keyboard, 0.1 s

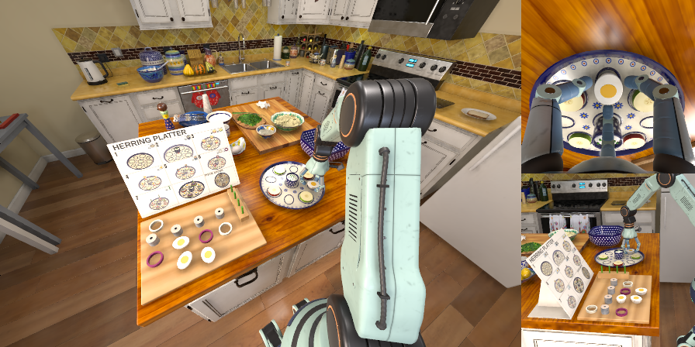R 237 585 539, 1 100 -1, -68 0 -73, 53, tips 0 -35 147, 31 18 147, -30 17 147. Base. Camera 616, 0 70 72, 100 0 0

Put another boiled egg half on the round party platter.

> r3 z2
